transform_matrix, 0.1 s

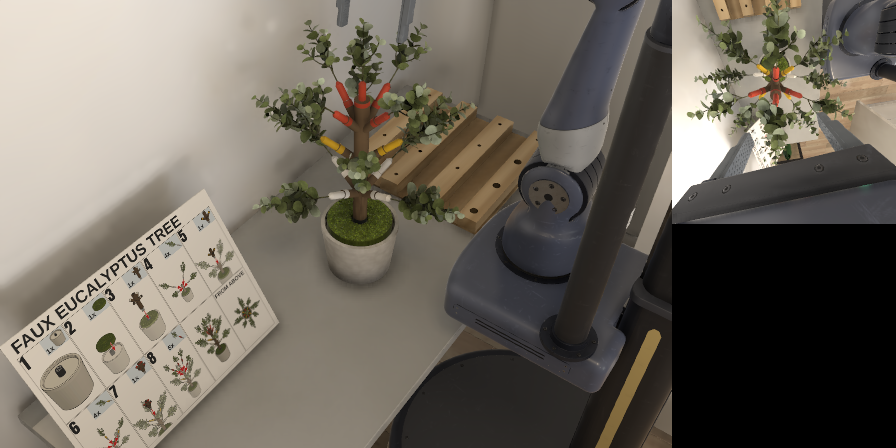R 381 82 540, -4 23 -97, -99 -14 1, 92. Base. Camera -218 965 1173, 43 -56 -71, -80 -60 -1
matrix: 0.135 -0.990 -0.043 0.381 -0.962 -0.141 0.234 0.082 -0.237 0.010 -0.971 0.540; gripper: 0.092
base: 0.000 0.000 0.000

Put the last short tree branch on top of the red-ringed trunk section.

matrix: 0.142 -0.990 -0.013 0.358 -0.962 -0.141 0.235 0.070 -0.234 -0.021 -0.972 0.578
